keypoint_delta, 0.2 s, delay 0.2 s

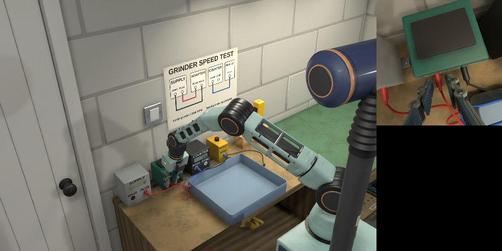R -122 989 1274, -19 95 26, 81 0 59, 28. Base. Camera 1045, -2 49 87, 100 5 0

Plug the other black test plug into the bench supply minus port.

R508463499500501498499501500 B500500500
